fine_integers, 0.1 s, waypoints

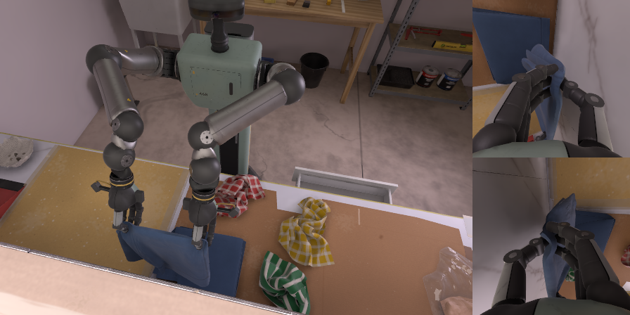R 737 -118 1174, 42 -1 -91, -91 0 -42, 6, tips 0 -11 144, 23 1 144, 0 13 147, -23 6 146. L 734 106 1176, 42 -1 -91, 91 0 42, 6, tips 0 19 144, 23 2 146, 0 -5 148, -23 -2 145. Base. Camera 1029 264 1979, -60 -12 -79, -20 98 1
73653,-11753,117410,-19891,19848,-4380,567,0,-1053,14374,2303,138,14442,0,1283,14662,-2303,647,14566,73393,10614,117623,19819,19774,4272,570,0,1873,14438,2303,165,14559,0,-467,14775,-2303,-155,14540,0,0,0

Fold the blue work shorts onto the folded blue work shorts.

73695,-12080,117437,-19838,19874,-4353,0,0,1064,13208,2303,-579,14082,0,-72,14135,-2303,-422,14045,73434,10523,117681,19790,19791,4331,0,0,-532,13338,2303,1236,13932,0,1159,13974,-2303,864,14006,-3,5597,22
